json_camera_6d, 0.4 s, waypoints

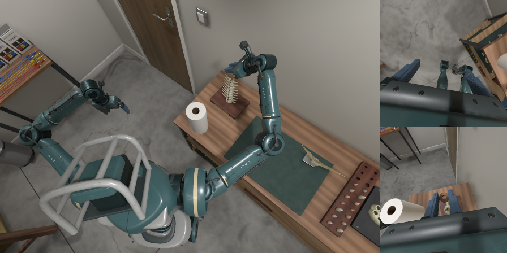R 186 -276 863, -45 -19 87, 66 -73 19, 23. L -374 -76 935, 14 36 92, 99 -2 -15, 110. Base. Camera 1032, -14 -36 -92
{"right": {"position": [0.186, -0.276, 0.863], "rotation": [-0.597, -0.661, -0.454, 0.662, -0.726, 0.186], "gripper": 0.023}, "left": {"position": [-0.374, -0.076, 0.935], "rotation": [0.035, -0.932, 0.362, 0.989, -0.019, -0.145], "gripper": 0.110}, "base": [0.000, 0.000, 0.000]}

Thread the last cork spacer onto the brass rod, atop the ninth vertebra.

{"right": {"position": [0.188, -0.272, 0.886], "rotation": [-0.598, -0.661, -0.454, 0.662, -0.726, 0.186], "gripper": 0.016}, "left": {"position": [-0.374, -0.076, 0.934], "rotation": [0.035, -0.931, 0.362, 0.989, -0.019, -0.145], "gripper": 0.110}, "base": [0.000, 0.000, 0.000]}
